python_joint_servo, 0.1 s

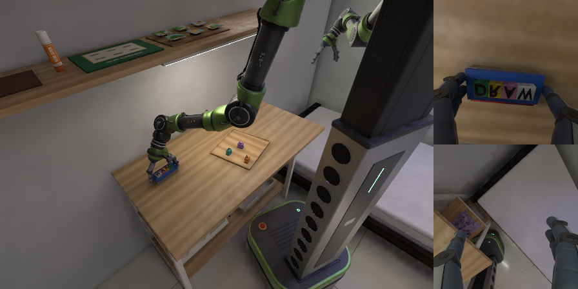R joints 36 39 57 39 -107 75, 599 -518 250, 4 -2 -100, -24 -97 1, 126, tips 0 -75 146, 12 74 147, -12 74 147. L joints 48 9 67 -41 -63 -99, 337 593 32, 0 0 -100, -40 92 0, 122, tips 0 69 145, 12 -71 146, -12 -71 146. Torso joints 761. Base. Camera -402 592 757, 72 -26 -65, -39 -92 -6
right.servo_j([0.637, 0.679, 0.999, 0.682, -1.868, 1.306])
right.gripper.move(0.126)
right.move_thumb(0.000, -0.075, 0.146)
right.move_index(0.012, 0.074, 0.147)
right.move_middle(-0.012, 0.074, 0.147)
left.servo_j([0.829, 0.155, 1.161, -0.714, -1.107, -1.721])
left.gripper.move(0.122)
left.move_thumb(0.000, 0.069, 0.145)
left.move_index(0.012, -0.071, 0.146)
left.move_middle(-0.012, -0.071, 0.146)
torso.move(0.761)
base.move(0.000, 0.000, 0.000)

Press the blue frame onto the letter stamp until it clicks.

right.servo_j([0.637, 0.679, 1.000, 0.682, -1.869, 1.306])
left.servo_j([0.829, 0.143, 1.203, -0.705, -1.129, -1.741])
left.gripper.move(0.126)
left.move_thumb(0.000, 0.076, 0.145)
left.move_index(0.012, -0.075, 0.146)
left.move_middle(-0.012, -0.075, 0.146)
